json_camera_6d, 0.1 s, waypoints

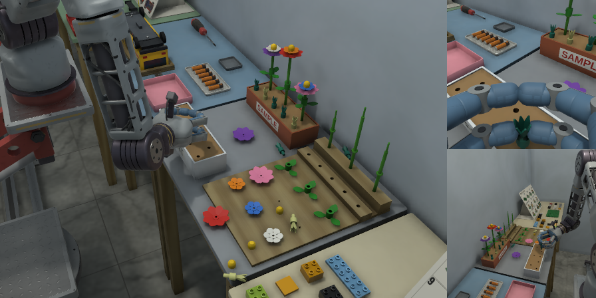R -78 -71 1051, 32 -30 90, 94 22 -27, 0, tips 18 -8 130, 18 5 130, -18 12 131, -18 -11 131. Base. Camera 734, 0 -77 -64
{"arm": {"position": [-0.078, -0.071, 1.051], "rotation": [0.115, -0.930, -0.349, 0.939, 0.217, -0.268], "gripper": 0.000, "thumb": [0.018, -0.008, 0.130], "index": [0.018, 0.005, 0.130], "middle": [-0.018, 0.012, 0.131], "ring": [-0.018, -0.011, 0.131]}, "base": [0.000, 0.000, 0.000]}

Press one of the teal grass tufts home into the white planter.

{"arm": {"position": [-0.078, -0.070, 1.052], "rotation": [0.113, -0.931, -0.348, 0.938, 0.215, -0.271], "gripper": 0.000, "thumb": [0.018, -0.007, 0.129], "index": [0.018, 0.003, 0.128], "middle": [-0.018, 0.008, 0.129], "ring": [-0.018, -0.008, 0.128]}, "base": [0.000, 0.000, 0.000]}
